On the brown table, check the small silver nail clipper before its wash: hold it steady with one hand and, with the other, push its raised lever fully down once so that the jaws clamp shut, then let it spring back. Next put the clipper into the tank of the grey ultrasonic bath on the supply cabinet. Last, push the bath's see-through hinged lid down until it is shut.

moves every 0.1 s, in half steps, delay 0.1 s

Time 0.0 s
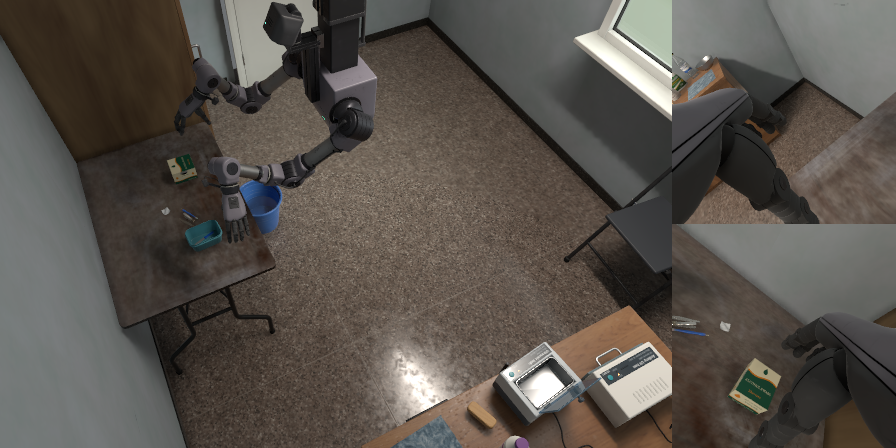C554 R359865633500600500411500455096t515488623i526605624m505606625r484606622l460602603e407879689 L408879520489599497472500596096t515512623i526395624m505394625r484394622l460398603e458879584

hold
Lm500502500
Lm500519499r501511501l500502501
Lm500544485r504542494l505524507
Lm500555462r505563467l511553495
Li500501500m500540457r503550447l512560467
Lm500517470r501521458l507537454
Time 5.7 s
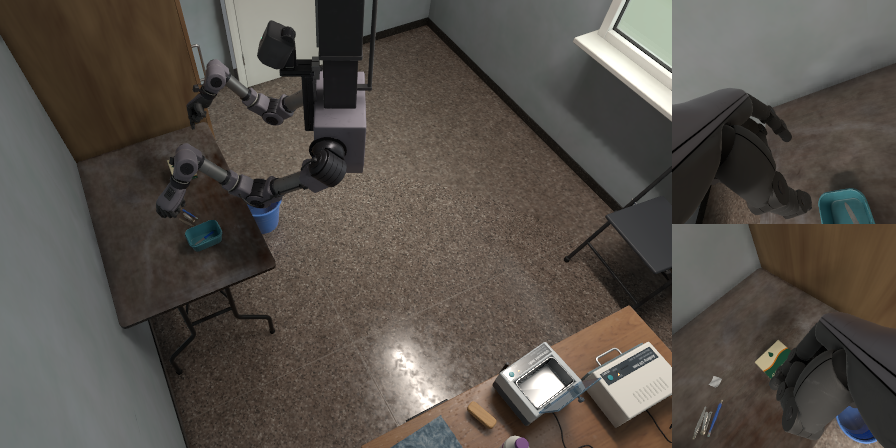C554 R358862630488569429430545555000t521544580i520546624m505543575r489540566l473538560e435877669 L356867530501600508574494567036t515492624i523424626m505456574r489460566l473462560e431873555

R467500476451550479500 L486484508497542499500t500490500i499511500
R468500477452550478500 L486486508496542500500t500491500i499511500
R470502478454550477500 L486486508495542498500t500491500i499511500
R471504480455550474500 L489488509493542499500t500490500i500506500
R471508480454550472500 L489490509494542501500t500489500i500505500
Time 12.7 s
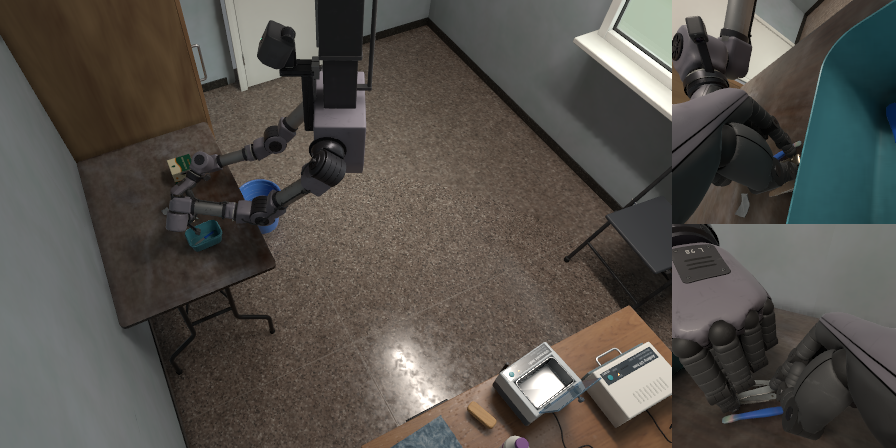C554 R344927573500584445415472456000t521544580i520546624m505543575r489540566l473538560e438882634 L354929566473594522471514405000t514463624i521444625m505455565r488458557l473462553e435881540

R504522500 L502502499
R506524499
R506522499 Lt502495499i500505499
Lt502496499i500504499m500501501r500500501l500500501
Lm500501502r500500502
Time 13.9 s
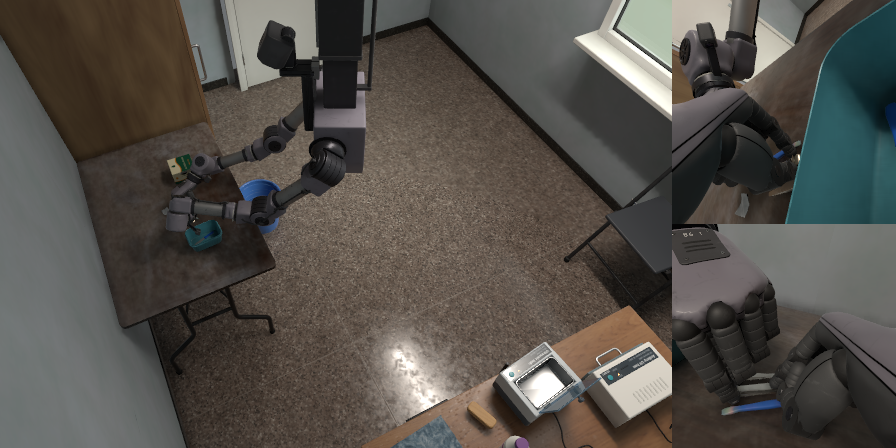C554 R344928573500584445415472456000t521544581i520548625m505543575r489540566l473538560e439882634 L354929566473594522471514405000t514463624i521444626m505456566r488458559l472461553e435881540

R487460506
R474446514
R462436524i500499500
R459436525
R462444524
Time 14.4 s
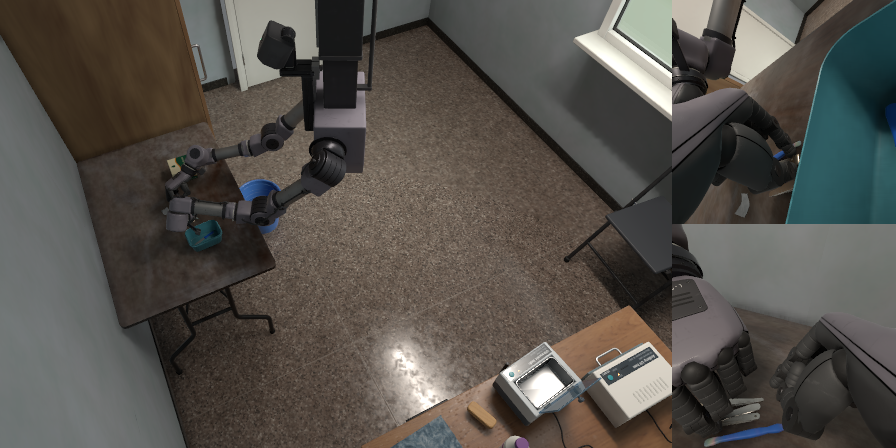C554 R338915577500584445415472456000t521544581i520548625m505543575r489540566l473538560e433877637 L354929566473594522471514405000t514463624i521444625m505455565r488458557l472461552e435881540

R472456520
R483474512
R495492502
hold
hold
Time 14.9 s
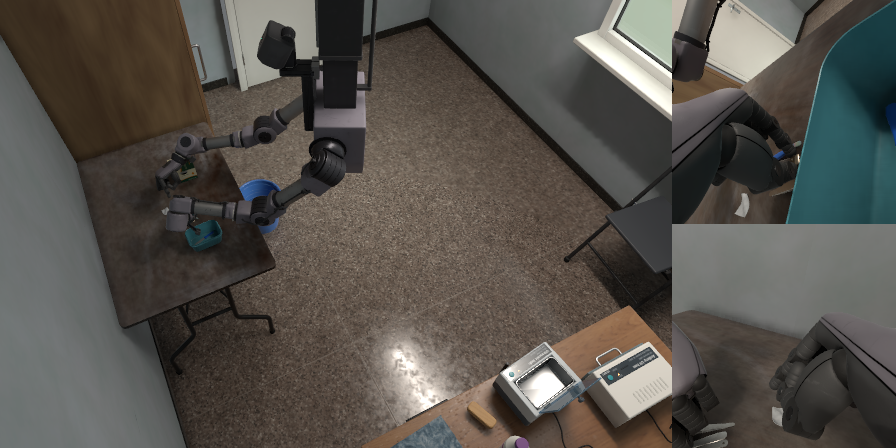C554 R333907580501584445415472456000t521544580i520546624m505543575r489540566l473538560e429873638 L354929566473594522471514405000t514463624i521444625m505455565r488458557l472461552e435881540

R515494519502500504500 L500498500t502495498i500505498
R532488541 L500492500t501498500i500502500
R545488554502500504500 L501486502t500501500i500499500
R543484555502500505500 L498484505503500501500
R543482555504500505500 L486486508504498505500t500501500i500499500
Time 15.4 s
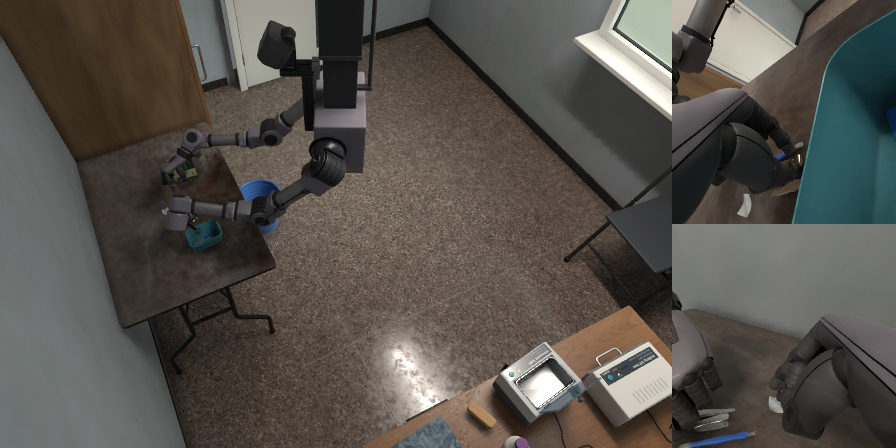C554 R339905589498585447415470456000t521544580i520546624m505543575r489540566l473538560e438883643 L354927566473594522471514405000t514464624i521443626m505455565r488458557l472461552e435881540

R541482556503500503500 L479490512507496506500t500501500i500499500
R542484558502500504500 L474494516507496506500t500505500i500495500m500501504r500501504l500501503
R543484555502500504500 L476498515507496506500t500506500i500495500m500500506r500501505l500501504
R543482555504500505500 L483504510506496504500t501505500m500500506r500501506l500501505
R542484553504500505500 L489510505i500498500m500500505r500501505l500501504
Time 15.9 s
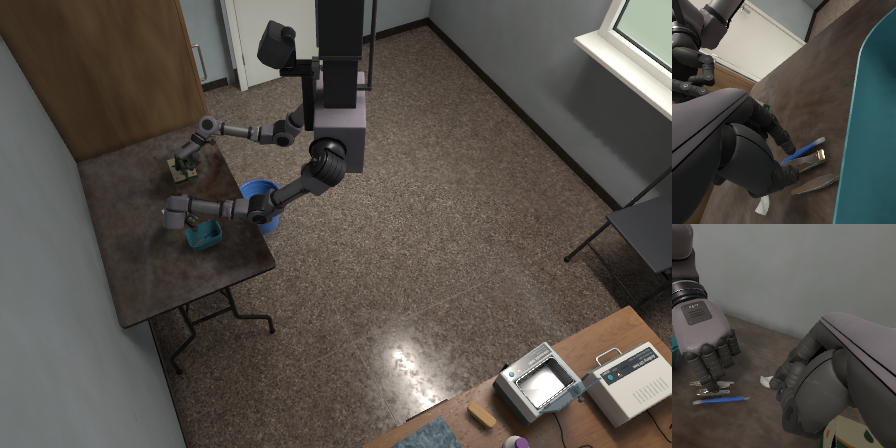C554 R351900604493586449416468456000t521544580i520546624m505543575r489540566l473538560e449891654 L348925569468591527473519406007t514469624i522438626m505456569r489459561l473462556e433878540

R539484552 L495514502
R534486546502500504500 L499514503m500501502r500500502
R521492528 L500508500l500500501
R508498507 Lm500500501
hold
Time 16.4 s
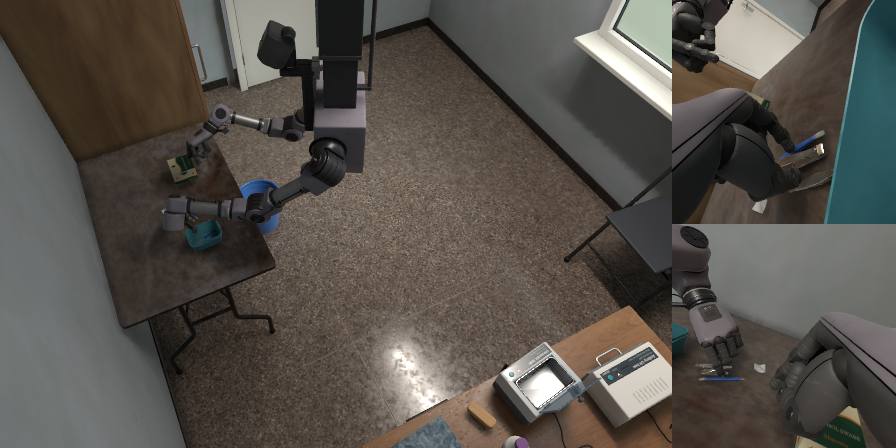C554 R359897615490587451417466455000t521544580i520546624m505543575r489540566l473538560e455894662 L347928570468591528474519405008t515470624i522437625m505457574r489460566l473463559e432877541

hold
hold
hold
hold
L501500502
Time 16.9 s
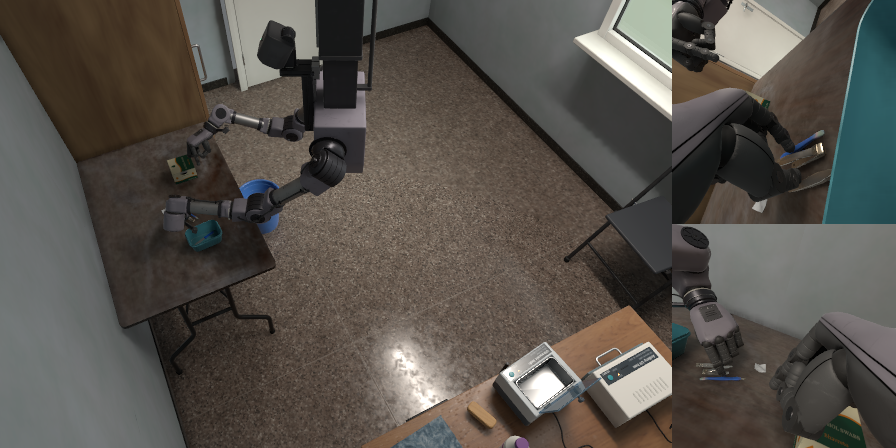C554 R359897615491587451417466455000t521544580i520546624m505543575r489540566l473538560e455894662 L347928570468591527474519405009t515470624i522437625m505456574r489460566l473463559e432877541

hold
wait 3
Lt500497500i500503500
Lt500495500i500505500
hold
Lt500496500i500505500
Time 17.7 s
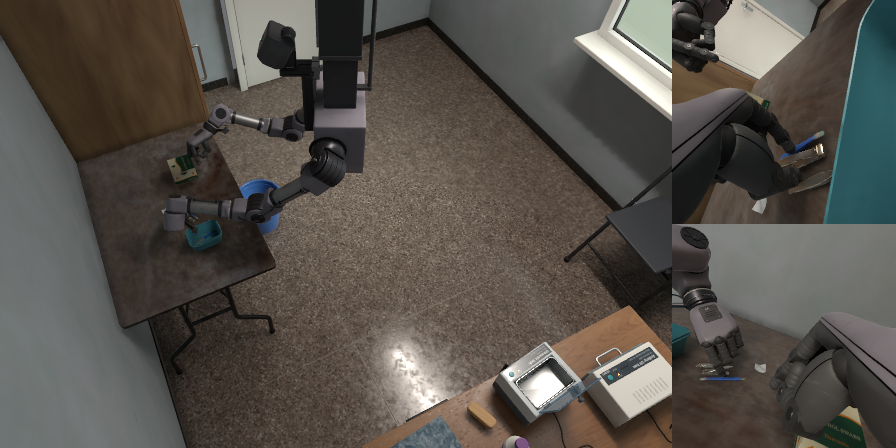C554 R359897615491587451417466455000t521544580i520546624m505543575r489540566l473538560e455894662 L347928570468591527474519405004t515467624i522440626m505456574r489460566l473463559e432877541

Lt500496500i500505500
Lt500496500i500505500
Lt500499499i500502499
Lt501495498i500505497m500500499r500500499l500500499
Lt501491497i499509496m500500497r500500497l500500497
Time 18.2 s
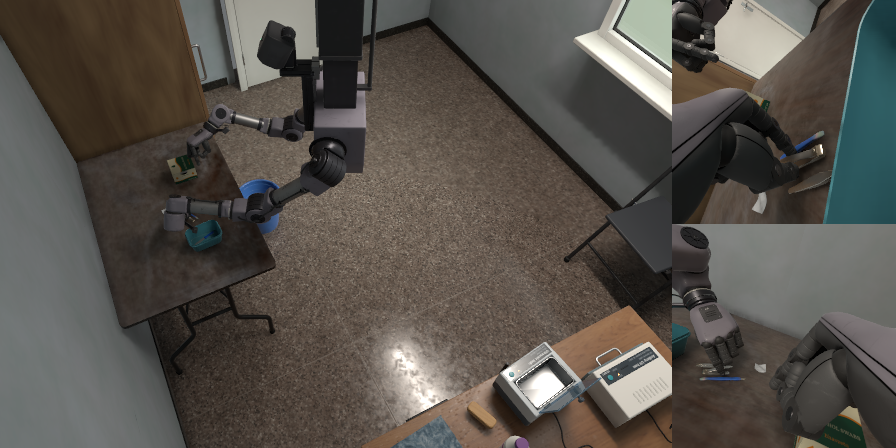C554 R359897615491587451417466455000t521544580i520546624m505543575r489540566l473538560e455894662 L347928570468591527474519405000t515464624i521444626m505456574r489460566l473463559e432877541

Lt501490497i499510496
Lm500500497r500500497l500500497
Lt501496499i500504499m500500497r500500497l500500498
Lt501499500i500501500m500500497l500500498
Lm500500497r500499497l500499498
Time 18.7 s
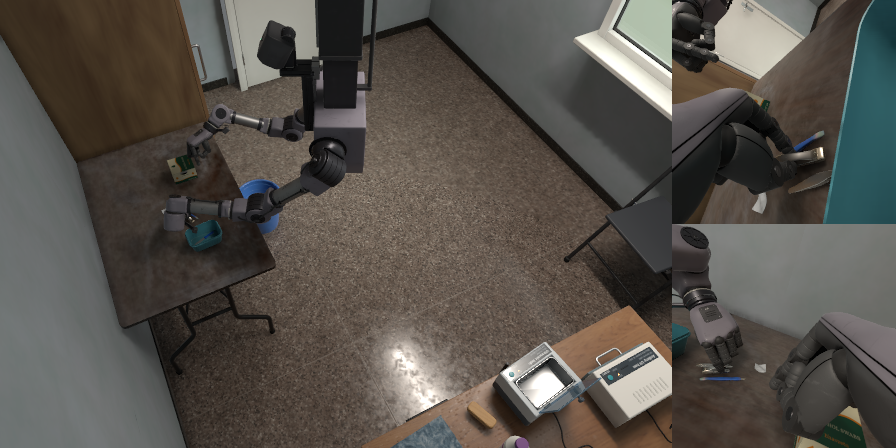C554 R359897615491587451417466455000t521544580i520546624m505543575r489540566l473538560e455894662 L347928570468591527474519405000t515461623i521448624m505456569r489460561l473462555e432877541

Lt501497499i500502499m500500497
R502500504 L500496500l500499499
R507498510 L500488500
R513494518 L501472497
R518492525503500501500 L500452496500498500500
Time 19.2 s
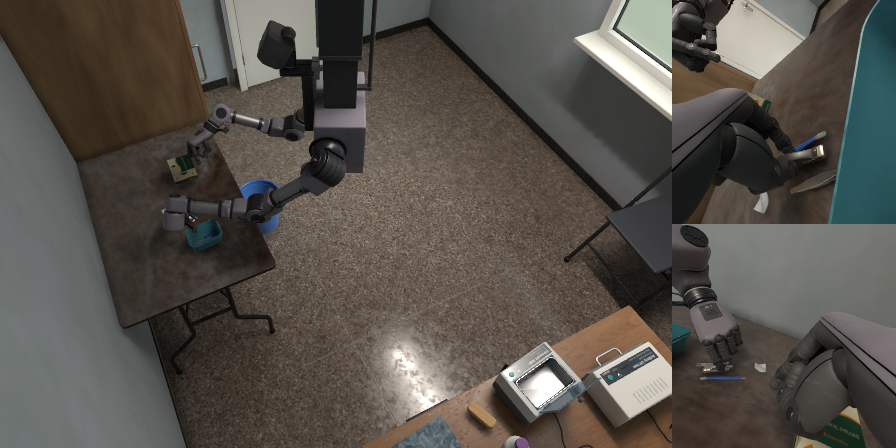C554 R360896616490587451417466455000t521544580i520546624m505543575r489540566l473538560e456894664 L347926570468591527474519405000t515461623i521447624m505456566r488459559l473461553e432878541

R521492528503500503500 L500436491501496502500
R522490529 L502424486501492502500
R522492529501500502500 L504418476500488500500i500504499m500500501
R521492528501500502500 L506420464499482503500t501496499i500505499
R521492528503500501500 L506422451500476504500t501494498i499506498m500499499r500499499l500499499
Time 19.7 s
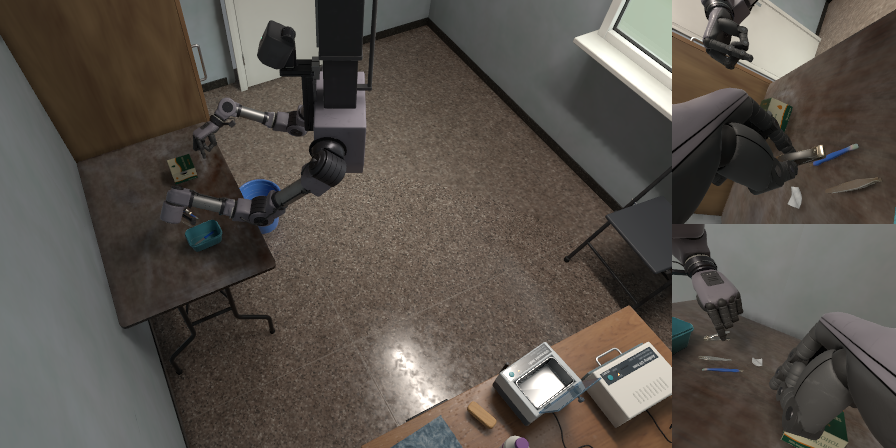C554 R365894624489587453418465455000t521544580i520546624m505543575r489540566l473538560e461894673 L348907566465590525481519404000t515461623i521447625m505456566r488459559l473461553e436881538

R522490529503500501500 L508424439499472503500t501493498i499507497m500499498r500499498
R522490529502500504500 L507428438499470503500t501492498m500500497l500499498
R521490528 L507428438500468504500t502491497i499508497m500500498r500499498
R521492528503500501500 L509428437498468505500
R522492529503500501500 L508426435498468505500m500499499
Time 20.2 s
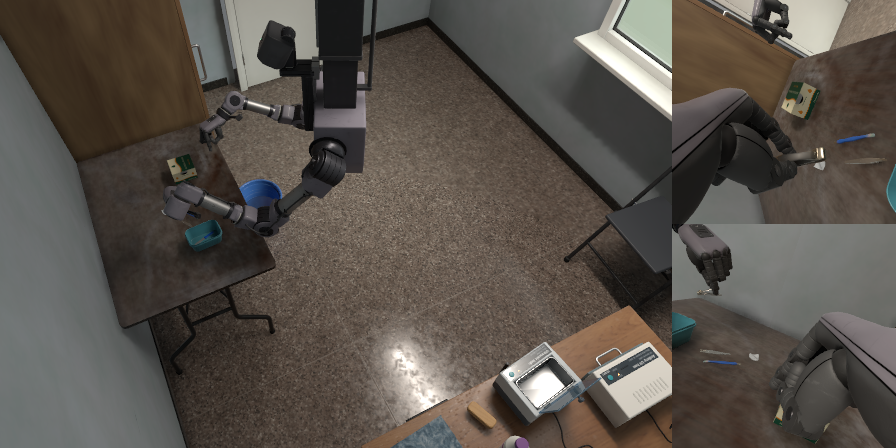C554 R371891632487588454419464454000t521544580i520546624m505543575r489540566l473538560e466893683 L350886549456589513508518402000t514461623i521448624m505456564r488457556l472460551e440884527

R520490530501500502500 L506428436500468504500t502491497
R522492529501500502500 L506428436500466504500t502493498i499507497
R521492528501500502500 L507428438498468505500t502494499i499506498
R521490528502500504500 L509428437498468505500t502497499i500502499m500501501r500500501
R519492527 L507436442497470503500t502497499m500501502r500501502l500500501
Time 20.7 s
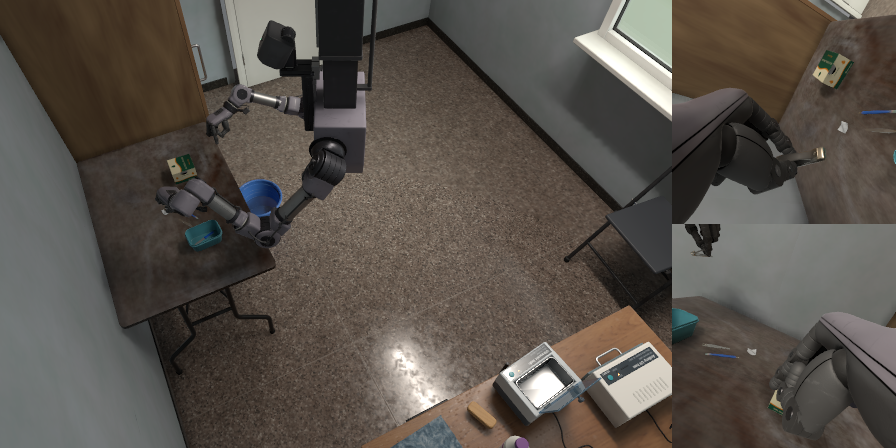C554 R377889640485588456419463454000t521544580i520546624m505543575r489540566l473538560e473889694 L352866531450587497536518408000t515461624i521448625m505455563r488457556l472460551e440881514

R515494519503500501500 L504448456499476503500l500501502
R509498511 L502468475499486503500t501496499i500504499m500500502r500501502
R502498505 L500486487t501497499i500503499
hold
hold
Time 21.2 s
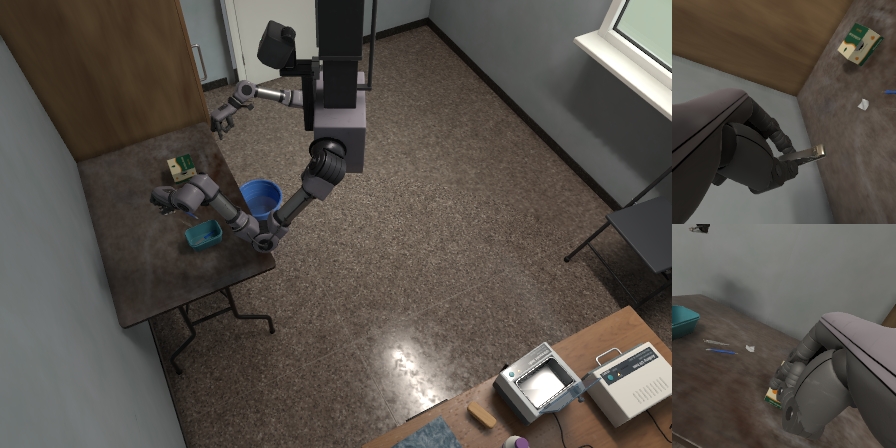C554 R380888644484589457420463453000t521544580i520546624m505543575r489540566l473538560e475887698 L353856522449585489549518415000t515462624i521447625m505456566r488458559l473461553e439878510

R500500500
B500500502
B498502507
B496506514
B494510521
B493513528
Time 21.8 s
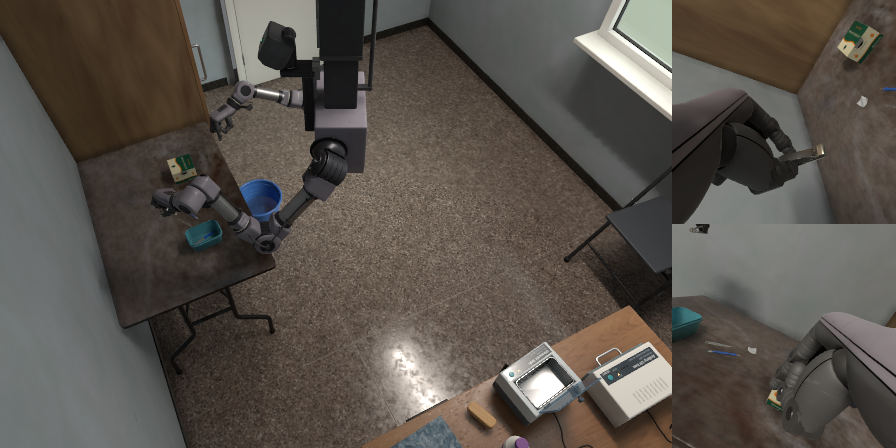C554 R379888639485589457421463451000t521544580i520546624m505543575r489540566l473538560e472887695 L356857517450585487551518416000t515462624i521447625m505456566r488458559l473461553e444878506

B491516535
B488519542
B486521549
B484524555
B483526560
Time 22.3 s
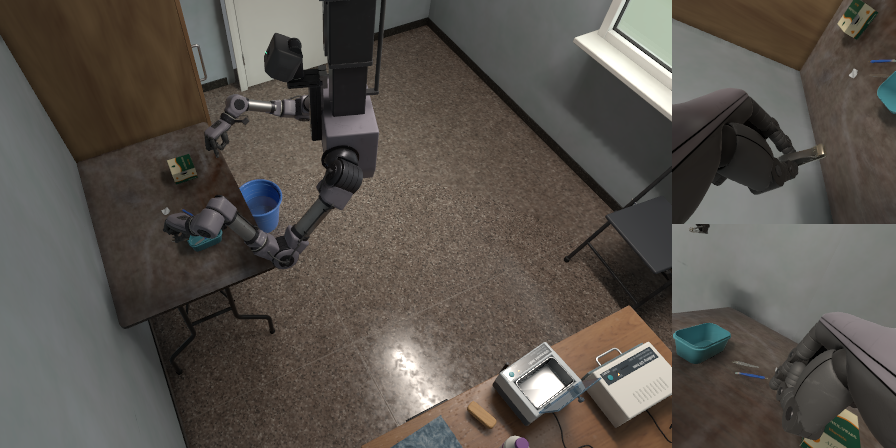C554 R381888609492589455429463439000t521544580i520546624m505543575r489540566l473538560e463887678 L376857485452585480563518425000t515462624i521447625m505455566r488458559l473461553e466878487

B482528565
B480530569
B479532572
B478533575
B476534580
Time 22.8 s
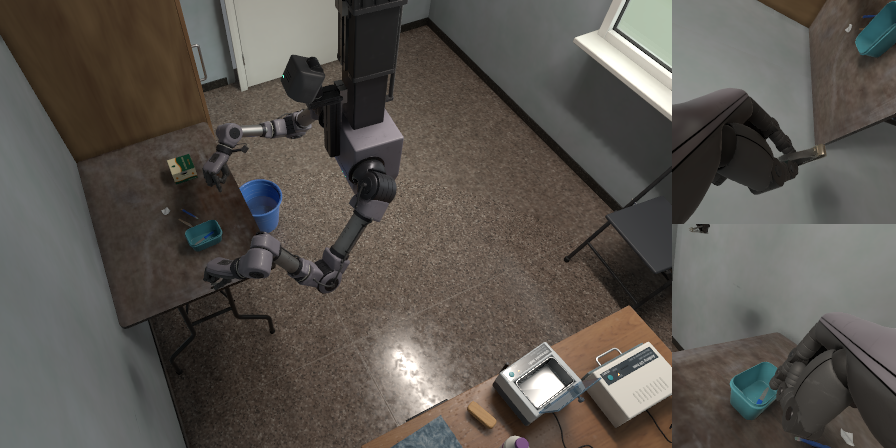C554 R392888562504589454447463424000t521544580i520546624m505543575r489540566l473538560e455887649 L419857441459585469580518443000t515462624i521447625m505456566r488458559l473461553e508878464

B476535583
B476536584
B475536584
B474537586
B475537585
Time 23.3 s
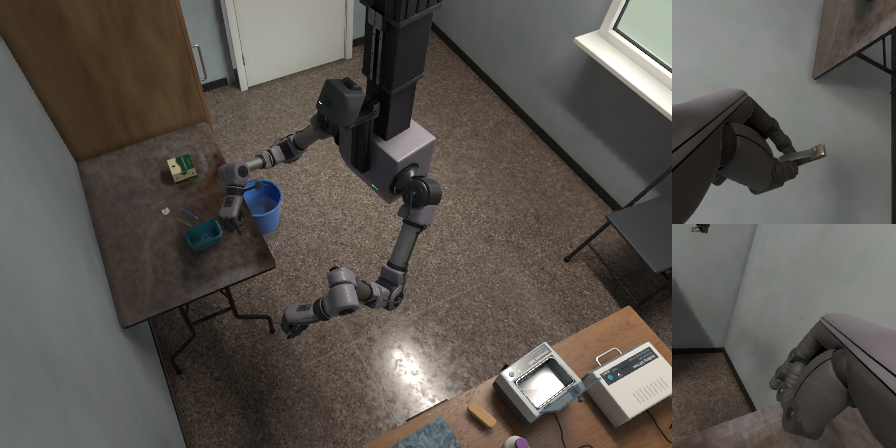C554 R422888511518589458473463411000t521544580i520546624m505543575r489540566l473538560e455887612 L485856403470585457594518470000t515462624i521447625m505455566r488458559l473461553e563878454

B476536585
B476535582
B477534578
B477534577
L503500501 B479531572
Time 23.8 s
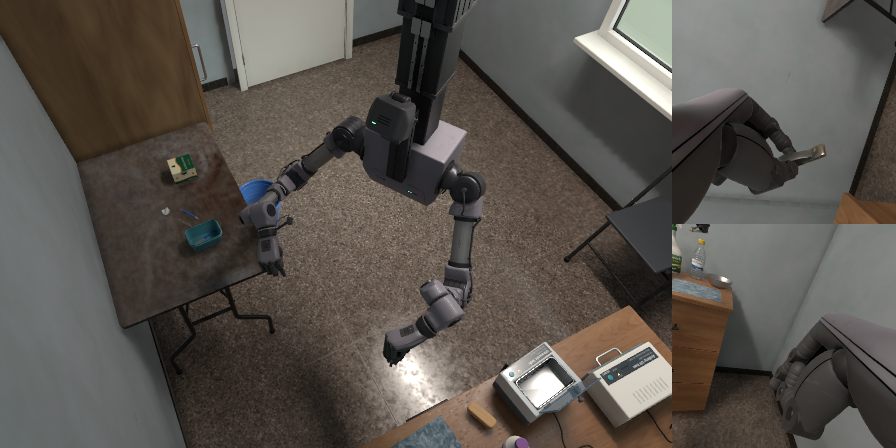C554 R466888471530589465502463407000t521544580i520546624m505543575r489540566l473538560e466887578 L559857388485585450598518501000t515462624i521447625m505456566r488458559l473461553e617878460

B480529569
B482527564
B484526559
B485524555
B486522549
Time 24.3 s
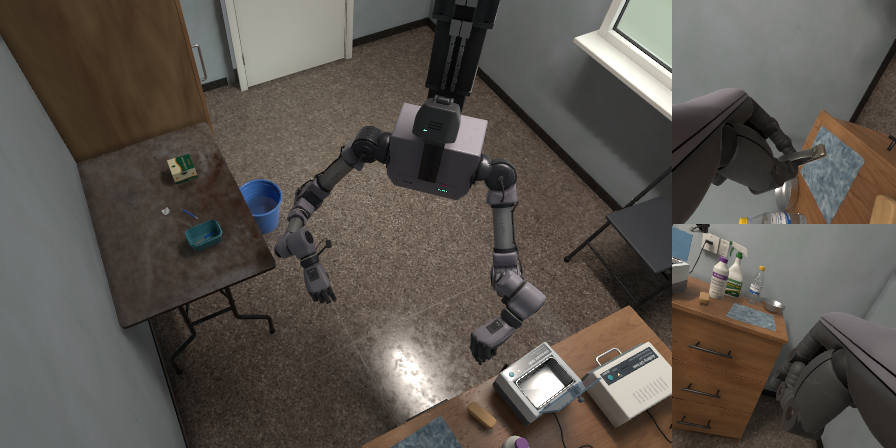C554 R508888451537589474524463410000t521544580i520546624m505543575r489540566l473538560e481887555 L618857393497585448595518525000t515462624i521447625m505455566r488458559l473461553e656878476

B488518541
Lt500497500 B490516535
B492513529
Lt500497499m500500501 B495510522
Lt501496499i500504499l500500501 B497506514
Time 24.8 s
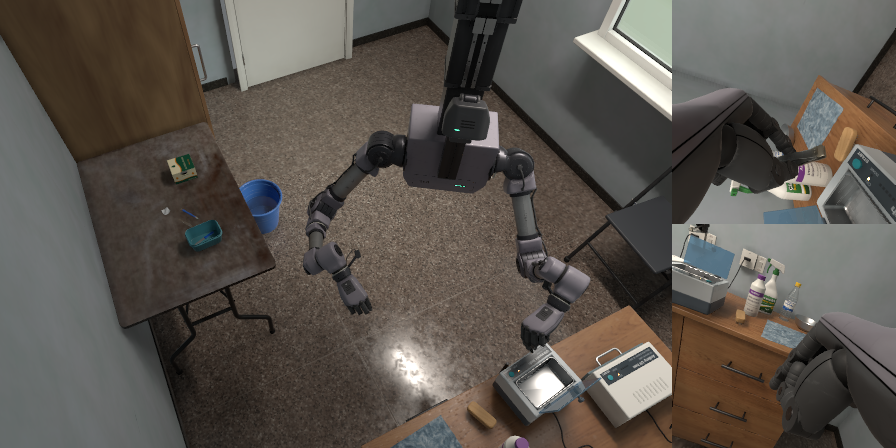C554 R534888445541589479536463414000t521544580i520546624m505543575r489540566l473538560e492887545 L651857402505585448591518538000t515462624i521447625m505456566r488458559l473461553e674878488

Lr500500501 B498503507
hold
hold
hold
hold
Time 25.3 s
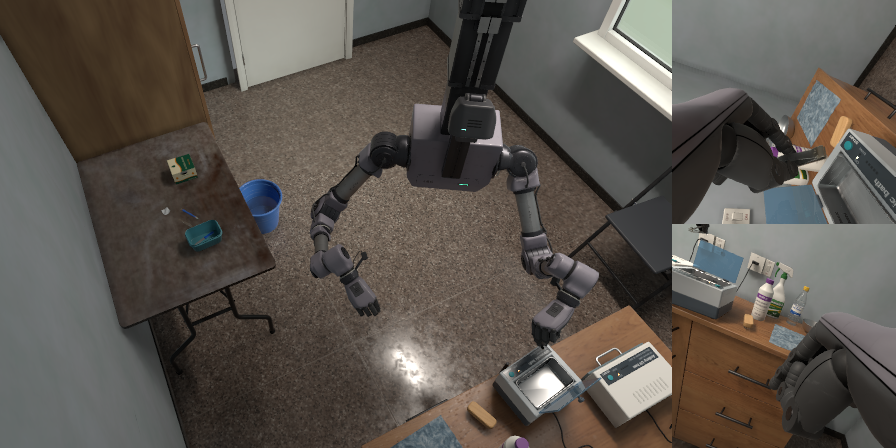C554 R537888444541589480538463415000t521544580i520546624m505543575r489540566l473538560e492887544 L655857404506585448590518539000t515462624i521448625m505455567r488458560l473461554e676878489

hold
L504522489
L509544476
L511560471
L513570466
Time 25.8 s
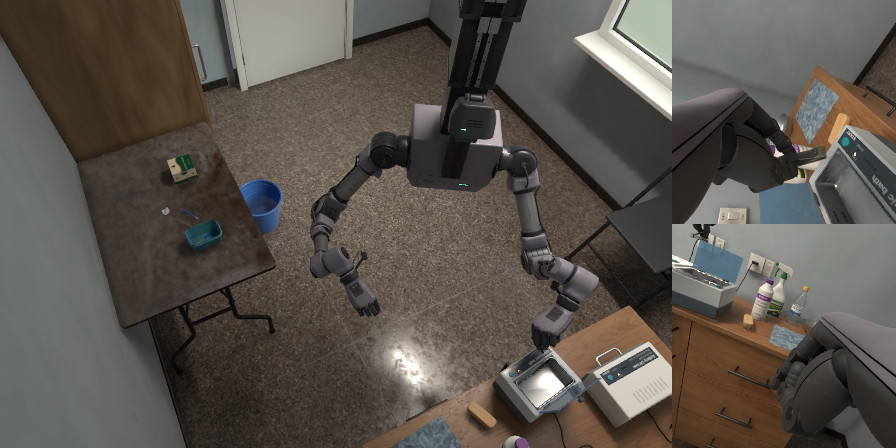C554 R537888444541589480538463415000t521544580i520546624m505543575r489540566l473538560e493887544 L656863401506586448590518539000t515462624i521448625m505455567r488458560l473461554e676880491

L514574463
L514574463t501494498i499505498
L515572465t501493498i499506498m500500499r500500499l500500499
L515572465502498499500t501492497i499507497m500500498r500500498l500499498
L511568466t502492497i499508496m500500497r500499497
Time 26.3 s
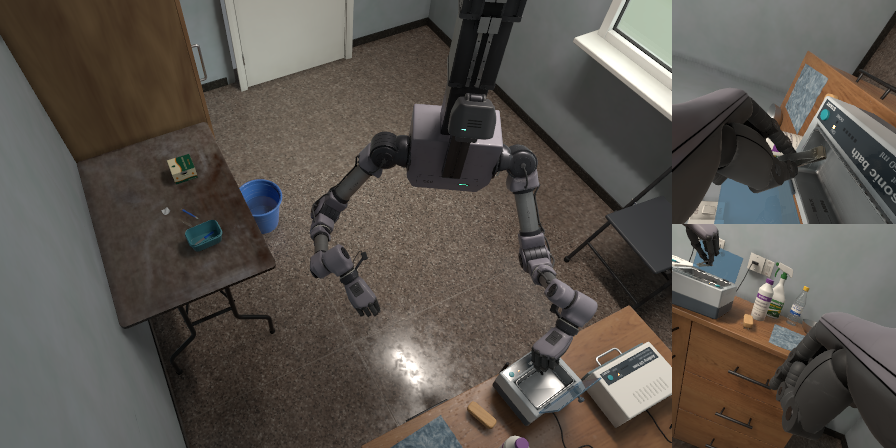C554 R537888444541589480538463415000t521544580i520546624m505543575r489540566l473538560e493887544 L660883391506586449590518540000t514461624i521448625m505455566r488458559l473461554e675882493

L510562469t502491497i499509496l500499498
L509556476t502490497i499509496m500500498
L507550481r500500499
L505542487t503491497
L503534492t503494498i500506498
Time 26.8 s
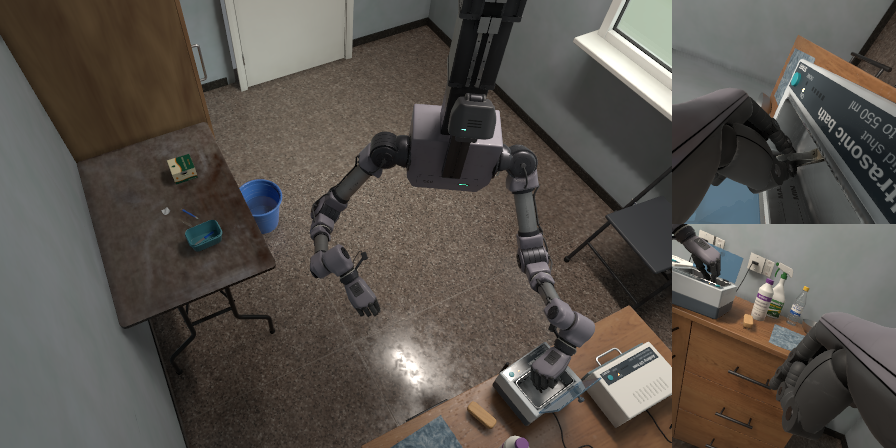C554 R537888444541589480538463415000t521544580i520546624m505543575r489540566l473538560e493887544 L662898384506586450590517540000t514460624i521448624m505455563r488457556l472460551e673882492

L501526497t503497499i500503499m500500501r500500501
L500516500t502497499m500500502r500501502l500501501
L500508500m500500503l500501502
L500502500r500501502
hold
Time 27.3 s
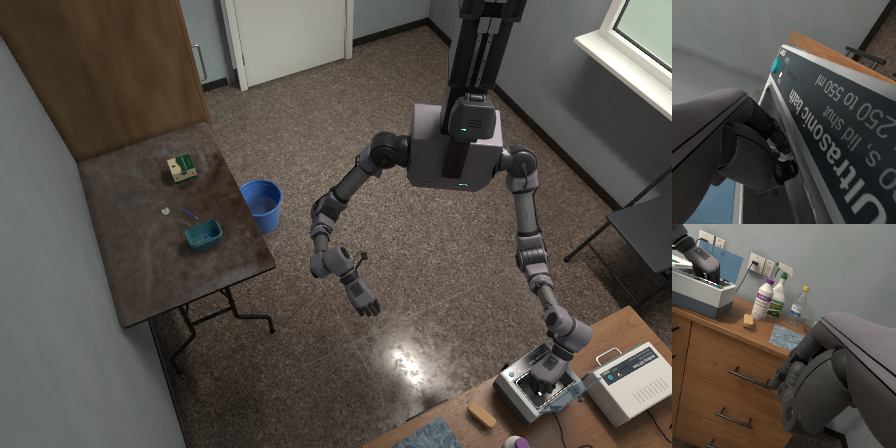C554 R537888444541589480538463415000t521544580i520546624m505543575r489540566l473538560e493887544 L663903383506586449590517540000t515462624i521448625m505456565r488458558l472461553e673883493

hold
hold
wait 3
L501500497t500498500i500502500
Lt501500500i500501500
Lt500501500i500499500
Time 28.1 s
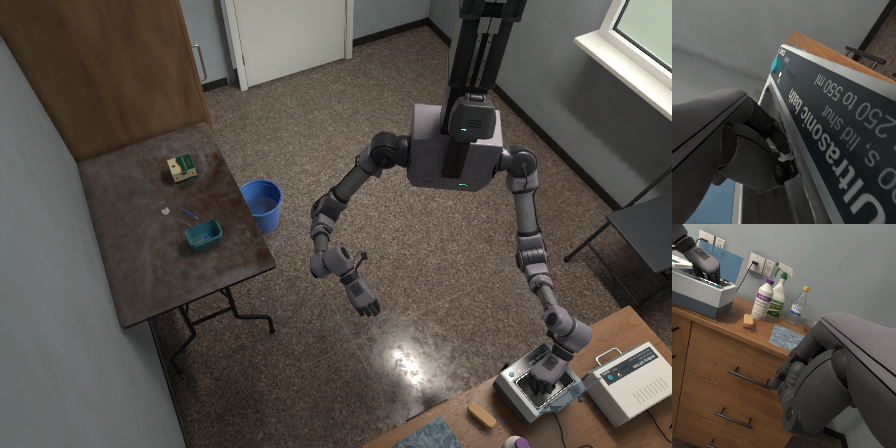C554 R537888444541589480538463415000t521544580i520546624m505543575r489540566l473538560e493887544 L663903383506586449590517540000t515462624i521447625m505455566r488459559l472461553e673882492

hold
Lt500501500i500499500
Li500499500
Lt500505500i501494500
Lt500507500i501491500m500501504r500501503l500501503
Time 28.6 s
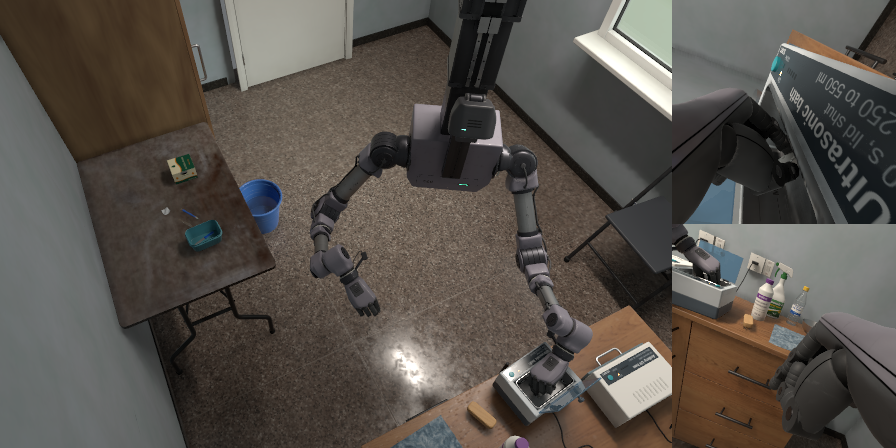C554 R537888444541589480538463415000t521544580i520546624m505543575r489540566l473538560e493887544 L663903383506586449590517540000t515464624i521446625m505455566r488459559l472461553e673882492

Lm500501505r500501505l500501504
Lm500500506r500501505l500501504
Lm500500504r500500504l500501503
Lt500502500i500499500m500500503l500501502
Ll500500502
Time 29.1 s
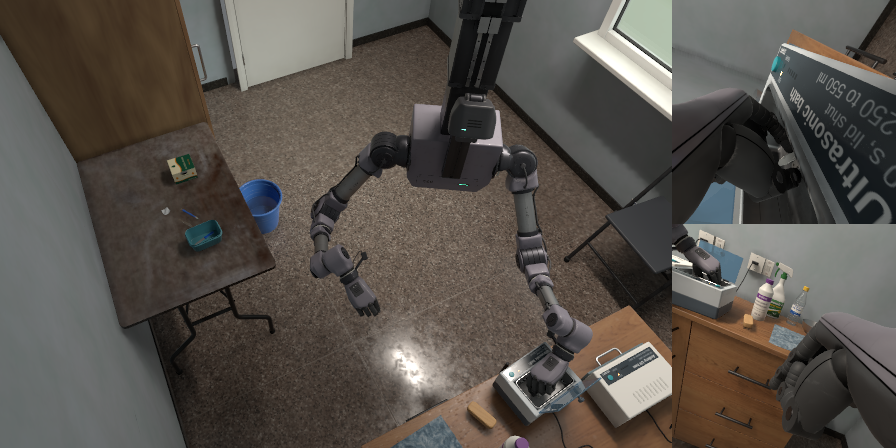C554 R537888444541589480538463415000t521544580i520546624m505543575r489540566l473538560e493887544 L663903383506586449590517540009t515470624i522437625m505456574r489460565l473463559e673882492

hold
Lt500501501
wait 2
L500488500
L499472503
L498448510
L498432519499500503500
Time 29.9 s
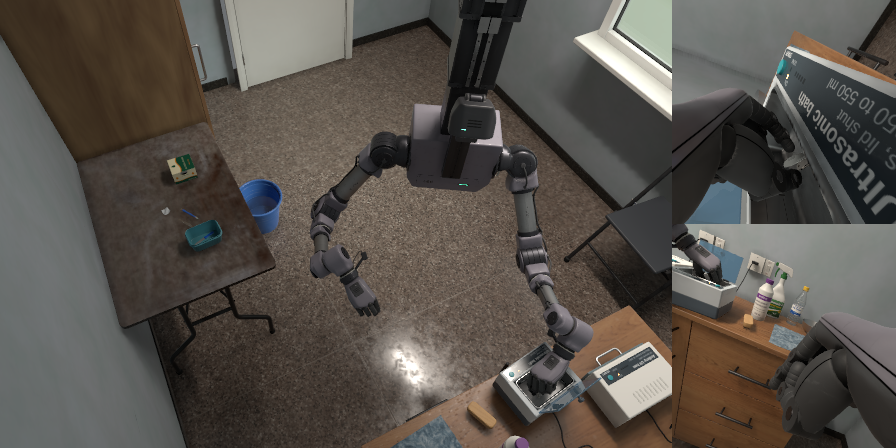C554 R537888444541589480538463415000t521544580i520546624m505543575r489540566l473538560e493887544 L663899384506586449590517540010t515471625i522437625m505456574r489460566l473462560e674882492

L507414516504494509500t500499499
L519404509508488514500
L527394501510486517500
L530394498509484520500
L535400495510484522500
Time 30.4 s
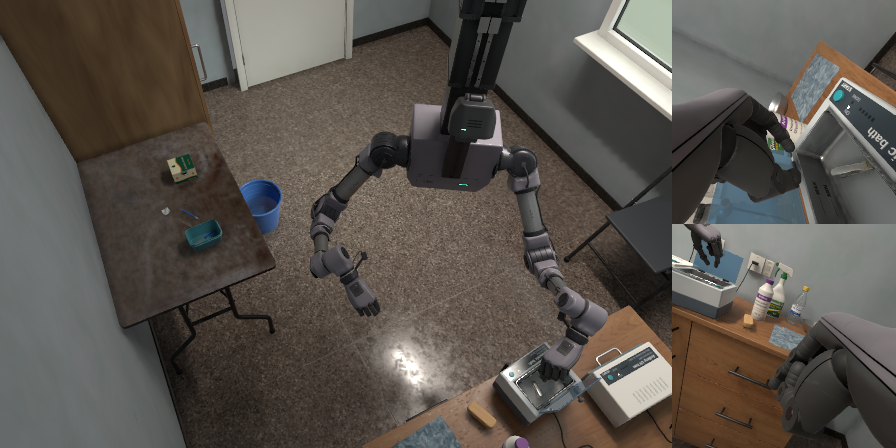C554 R537888444541589480538463415000t521544580i520546624m505543575r489540566l473538560e493887544 L666874386501589454584524549009t515470624i522437625m505456574r489460566l473462560e681874487

L541406488512484521500
L554436469510486517500
L563466449507486516500
L568494441506488513500
L564508442505490511500
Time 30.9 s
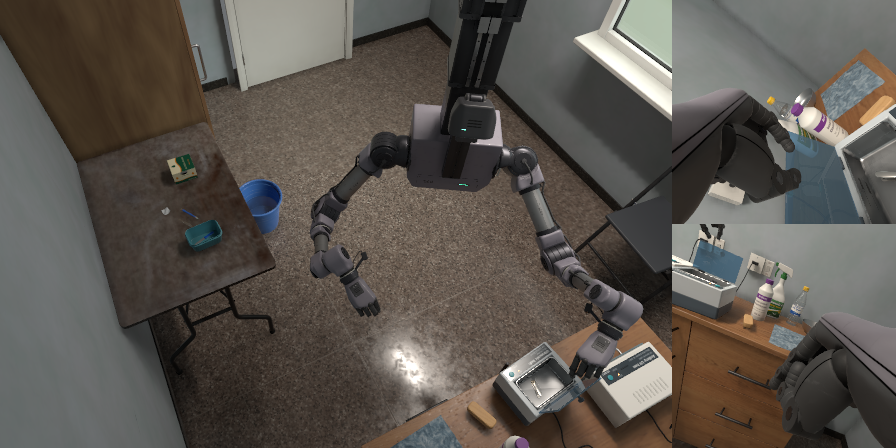C554 R537888444541589480538463415000t521544580i520546624m505543575r489540566l473538560e493887544 L679857379491592462571533562009t515470624i522437625m505456574r489460566l473462560e687858478

L546530457503494507500
L525548478502496504500
L502548505
L485532529
L471512546
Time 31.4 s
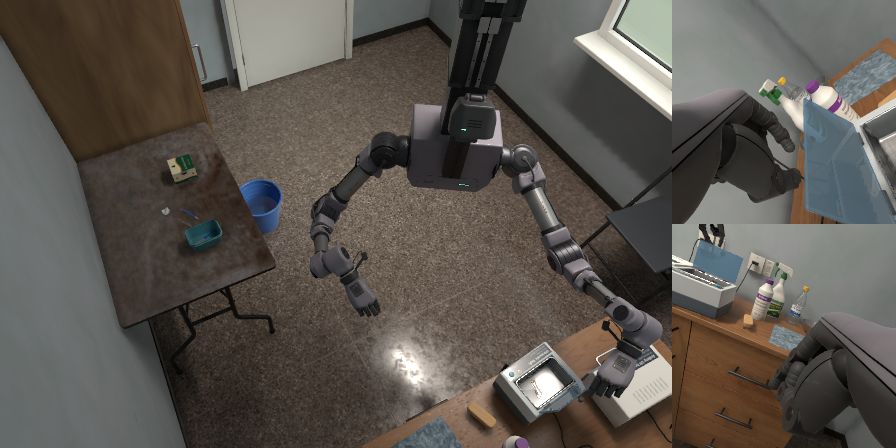C554 R537888444541589480538463415000t521544580i520546624m505543575r489540566l473538560e493887544 L687866373488592464567535566009t515470624i522437625m505456574r489460566l473462560e688857478

L463502554t500501501
L462502557
L464508556
L466518555
L467528552
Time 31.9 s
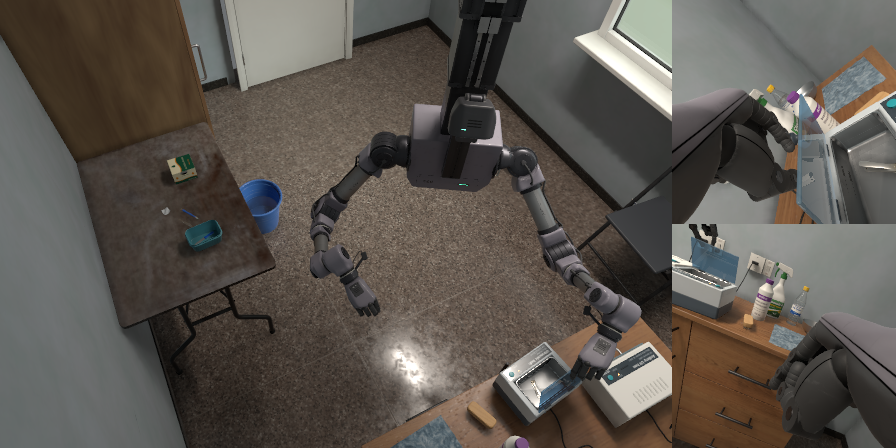C554 R537888444541589480538463415000t521544580i520546624m505543575r489540566l473538560e493887544 L678867387489592463567534566010t515471625i522437625m505456574r489460566l473462560e692871491

L469538547
L473544541
L476550535
L481554531
L486552522
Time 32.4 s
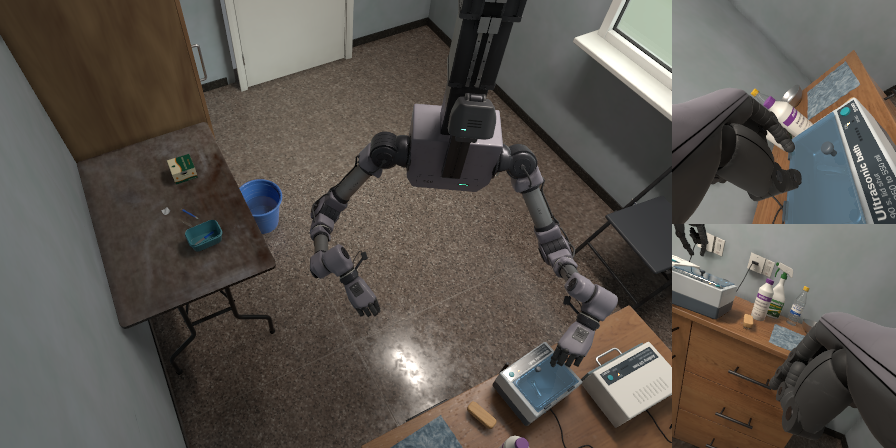C554 R537888444541589480538463415000t521544580i520546624m505543575r489540566l473538560e493887544 L670879399489592463567534566010t515471625i522437625m505456574r489460566l473462560e693881503

L491546515
L494534507
L497524503
hold
Lt501501500
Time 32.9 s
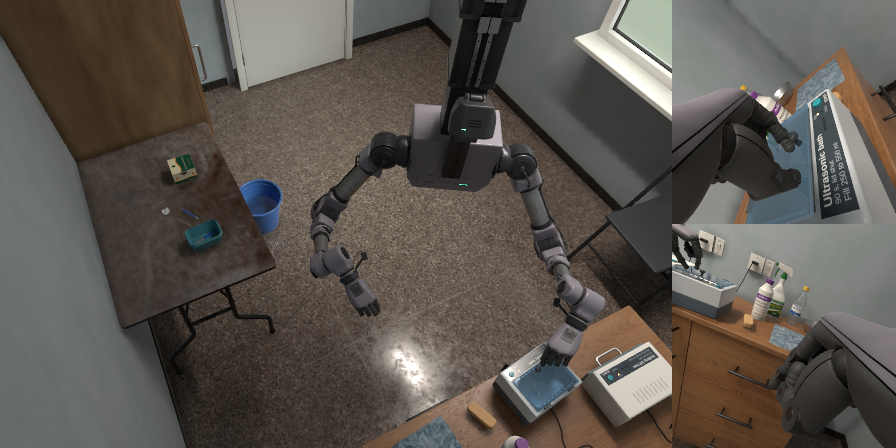C554 R537888444541589480538463415000t521544580i520546624m505543575r489540566l473538560e493887544 L669887402488592463567535566008t514469624i522437625m505456574r489460566l473462560e693885507

L498508501
Lt501503500
L498504501
L498486501
L499466503t501504501
L498446514497500503500t500501501
